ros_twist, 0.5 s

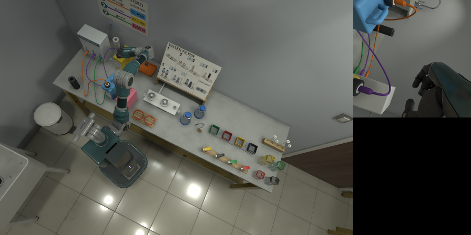R 421 -555 1116, 91 -16 -38, 20 98 7, 13, tips 17 27 106, 17 67 108, 6 43 74, -10 40 66, -21 39 60. Base. Camera -374 27 2400, 12 -33 -94, -76 -63 12

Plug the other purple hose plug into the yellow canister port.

twist: {linear: {x: -0.006, y: 0.007, z: 0.018}, angular: {x: 0.00, y: 0.00, z: -0.01}}
gripper: {position: 0.013}
thumb: {thumb_x: 0.000, thumb_y: 0.000, thumb_z: 0.000}
index: {index_x: 0.000, index_y: 0.000, index_z: 0.000}
middle: {middle_x: 0.000, middle_y: 0.000, middle_z: 0.000}
ring: {ring_x: 0.000, ring_y: 0.000, ring_z: 0.000}
little: {little_x: 0.000, little_y: 0.000, little_z: 0.000}
cmd_vel: {linear: {x: 0.000, y: 0.000}, angular: {z: 0.000}}
